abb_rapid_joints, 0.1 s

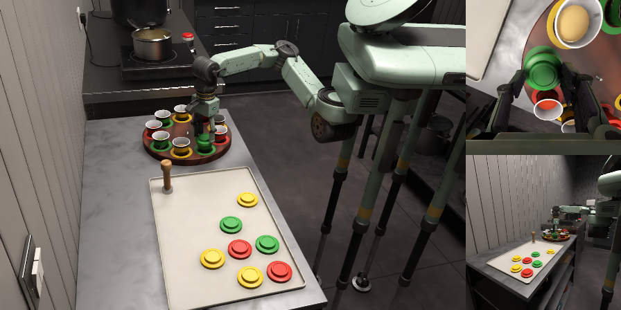R joints 74 105 -78 115 -71 93 -2, 642 -102 896, 1 0 -100, 71 -70 1, 57. Torso joints 585. Base. Camera 626 1120 1657, -6 -82 -57, -100 4 5
MoveAbsJ [74.0,105.5,-78.3,114.7,-71.3,93.3,-2.4], vmax, fine, tool0;
g_MoveTo 57.3;
Set_torso [585.3];
Set_base [0.0,0.0,0.0];

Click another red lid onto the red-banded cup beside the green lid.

MoveAbsJ [74.1,105.9,-77.6,114.5,-70.6,93.9,-2.5], vmax, fine, tool0;
Set_base [0.1,0.0,0.0];
